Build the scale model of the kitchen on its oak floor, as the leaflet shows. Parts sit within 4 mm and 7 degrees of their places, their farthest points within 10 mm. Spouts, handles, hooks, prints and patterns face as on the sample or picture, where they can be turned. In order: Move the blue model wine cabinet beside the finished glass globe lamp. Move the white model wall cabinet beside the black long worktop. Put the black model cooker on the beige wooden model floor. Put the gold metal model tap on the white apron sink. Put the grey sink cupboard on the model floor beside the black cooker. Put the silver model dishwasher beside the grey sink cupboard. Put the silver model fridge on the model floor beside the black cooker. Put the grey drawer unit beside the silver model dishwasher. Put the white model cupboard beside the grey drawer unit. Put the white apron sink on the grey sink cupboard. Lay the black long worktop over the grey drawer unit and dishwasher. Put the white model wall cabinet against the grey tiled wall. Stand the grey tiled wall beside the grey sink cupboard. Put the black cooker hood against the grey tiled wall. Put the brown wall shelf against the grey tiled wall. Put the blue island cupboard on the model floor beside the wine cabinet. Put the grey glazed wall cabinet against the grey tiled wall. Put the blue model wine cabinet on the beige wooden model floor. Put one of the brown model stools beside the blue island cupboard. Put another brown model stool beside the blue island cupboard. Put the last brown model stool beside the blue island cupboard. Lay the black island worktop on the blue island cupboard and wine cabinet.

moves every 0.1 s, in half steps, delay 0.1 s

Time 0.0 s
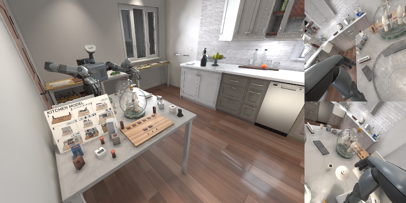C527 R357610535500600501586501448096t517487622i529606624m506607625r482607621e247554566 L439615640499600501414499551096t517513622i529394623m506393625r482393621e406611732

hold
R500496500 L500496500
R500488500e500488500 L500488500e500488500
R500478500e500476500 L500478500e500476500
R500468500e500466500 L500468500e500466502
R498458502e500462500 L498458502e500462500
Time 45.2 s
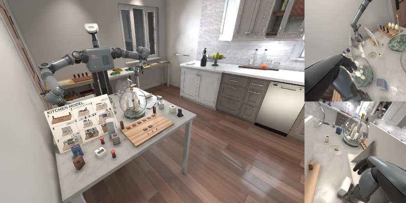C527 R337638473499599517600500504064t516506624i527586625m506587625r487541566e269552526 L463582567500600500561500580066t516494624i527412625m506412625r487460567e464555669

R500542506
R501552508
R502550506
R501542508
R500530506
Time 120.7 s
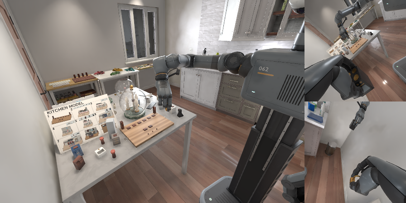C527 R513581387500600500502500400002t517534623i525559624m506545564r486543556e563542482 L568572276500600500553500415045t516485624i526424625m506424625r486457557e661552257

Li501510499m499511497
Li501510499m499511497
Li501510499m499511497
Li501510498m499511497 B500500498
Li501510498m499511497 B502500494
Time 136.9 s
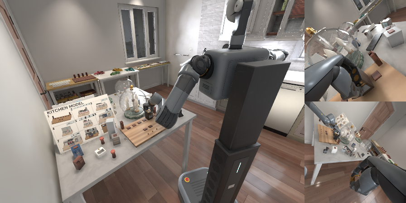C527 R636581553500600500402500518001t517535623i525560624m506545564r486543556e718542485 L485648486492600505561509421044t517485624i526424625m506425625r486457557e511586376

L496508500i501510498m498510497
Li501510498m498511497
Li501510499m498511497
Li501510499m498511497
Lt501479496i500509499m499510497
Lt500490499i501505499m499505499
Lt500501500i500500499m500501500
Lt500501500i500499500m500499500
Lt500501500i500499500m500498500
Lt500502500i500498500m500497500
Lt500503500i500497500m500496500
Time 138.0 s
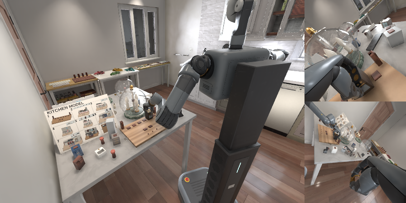C527 R636581553500600500402500518001t517535623i525560624m506545564r486543556e718542485 L485648486491600505561509421048t516487623i526422625m506423626r486457557e511587376

Lt500508500i501491500m500488499r500502504
Li501491500m500485498r500503506
Li501494500m500485498r500502507
L492498504t500501500m500487498r500501506
Lm500488498r500500504
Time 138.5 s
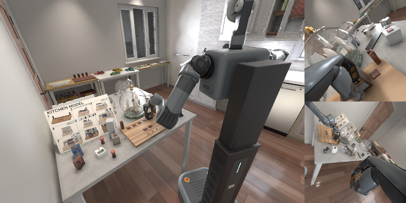C527 R636581552500600500402500518001t517535623i525560624m506545564r486543556e718542485 L486649485492600504561508421064t516495624i527412624m506416625r487460562e512587375

hold
L494478506m500491499
L498452506502500502500e484482495
L498426504
L496414504m500494499
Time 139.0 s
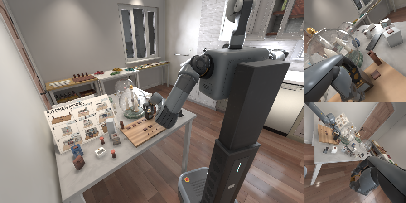C527 R636581553500600500402500518001t517535623i525560624m506545564r486543556e718542485 L486645485492600505561509421067t516495624i527412625m506409624r487460566e510585375

L496408504m500498499
L500398506500498500500m500499500
L509398519500494500500m500502501e465482522
L520408537500490500500m500506501
L530424558500484500500
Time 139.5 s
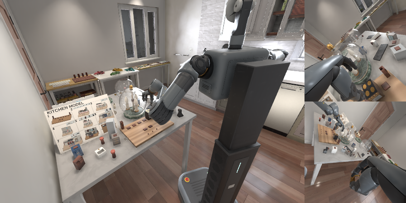C527 R636581553500600500402500518001t517535623i525560624m506545564r486543556e718542485 L486620488491599505563510423069t516495624i527412625m506406624r487460566e503579375

L537444576500478498500m500504500
L540464590500474498500
L542480594502474500500
L544488593502472500500
L546498593502472500500
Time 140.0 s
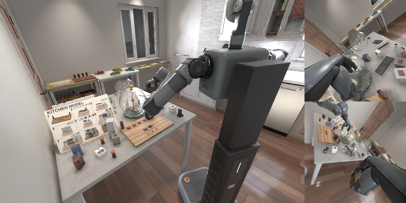C527 R636581553500600500402500518001t517535623i525560624m506545564r486543556e718542484 L495606508491599504577510437066t516495624i527412625m506412624r487460566e495587407

L546510593504474500500
L544520593504474500500
L542536588502476500500
L539552580502478500500
L532568568504480500500e546504563
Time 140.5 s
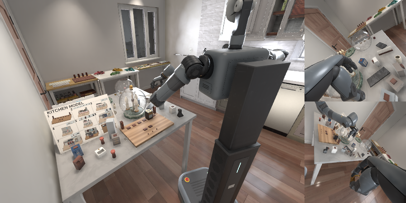C527 R636581553500600500402500518001t517535623i525560624m506545564r486543556e718542484 L508610534489599503591511459066t516495624i527412625m506412624r487460566e505592440

L525580555504484500500e541504546
L518590537502490500500e536508526
L511594523502494500500e531512512
L505584512502496500500e522512503
L500564504e512508497
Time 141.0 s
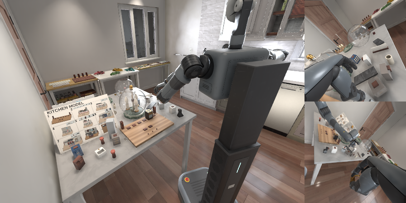C527 R636581553500600500402500518001t517535623i525560624m506545564r486543556e718542484 L514632548488599503595512472066t516495624i527412625m506412624r487460566e516594453

L500542500
L500524498
L500512498
L500506498
hold
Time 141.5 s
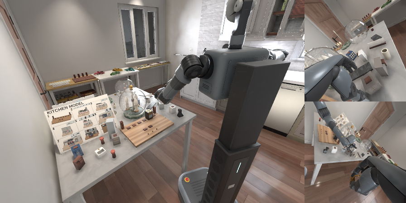C527 R636581553500600500402500518001t517535623i525560624m506545564r486543556e718542485 L514643548488599503595512473066t516495624i527412625m506412624r487460566e518595452

hold
L500502504
L503514518
L506528532500502498500
L502544528
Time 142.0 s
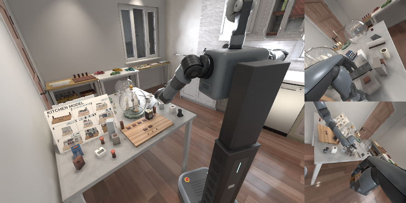C527 R636581553500600500402500518001t517535623i525560624m506545564r486543556e718542485 L515644550488599503595512473066t516495624i527412625m506412624r487460566e519595454

L497552514500502500500
L494546502
L496534498
L496520498
L498508500
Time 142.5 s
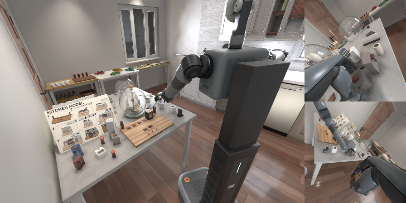C527 R636581553500600500402500518001t517535623i525560624m506545564r486543556e718542484 L514656554489599503595512471066t516495624i527412625m506412624r487460566e524595457

hold
hold
hold
hold
Lt501495500i499506500m500505500
hold
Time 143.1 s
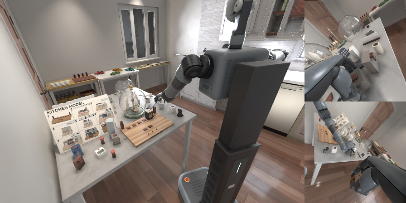C527 R636581553500600500402500518001t517535623i525560624m506545564r486543556e718542485 L514657554489599503595512471066t516494624i527412625m506412624r487460566e524595458

Lt500495500m500505500
Lt500495500i500505500m500505500
Li500505500m500505500
Lt500496500i500505500m500505500
Lt500496500i500505500m500505500
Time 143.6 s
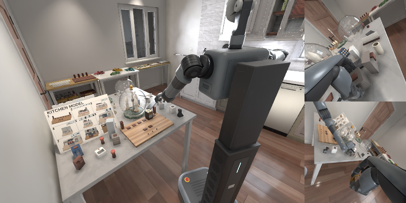C527 R636581553500600500402500518001t517535623i525560624m506545564r486543556e718542485 L514657554489599503595512471051t517487624i527420625m506420624r487460566e524595458

Lt500501500i500500501m500505500
L500500500t500496500i500501500m500501500
Lt501487499i500505499m500503499r500500498
Lt501478497i499510498m500507498r500500497
Lt501479496m500509497
Lt502478496i499512498m500511497r500500497
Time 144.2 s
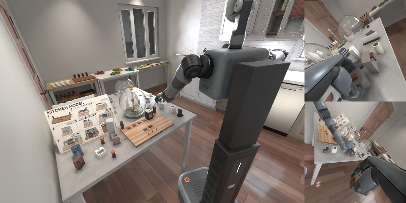C527 R636581553500600500402500518001t517535623i525560624m506545564r486543556e718542485 L514657554489599503595512471046t517485624i526423625m506423624r487460565e524595458

Lr500500497
hold
Lr500500497
hold
L500488500
L500464500r500499498
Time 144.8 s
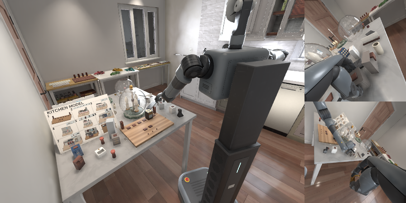C527 R636581553500600500402500518001t517535623i525560624m506545564r486543556e718542485 L514657554489599503595512471045t516484624i526423625m506423624r487460559e524595458

L500438498
L501420492e471492492
L505408482500502500500r500499499
L504400470500506500500
L505404454498508500500
